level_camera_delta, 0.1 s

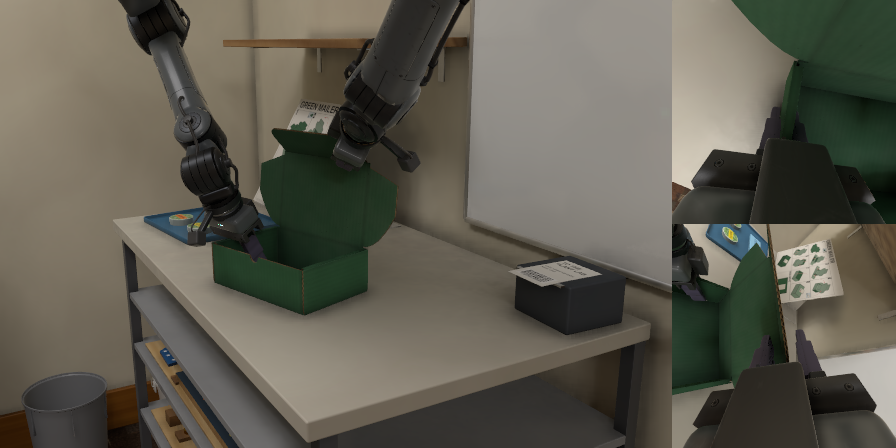R 22 187 1178, -12 42 90, 42 -80 43, 34. L -156 399 1260, 33 87 36, 72 1 -69, 13. Base. Camera 422, 0 25 97, 100 1 0

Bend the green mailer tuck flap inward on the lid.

R500482477489499510507 L492485491502500499511 B500500500
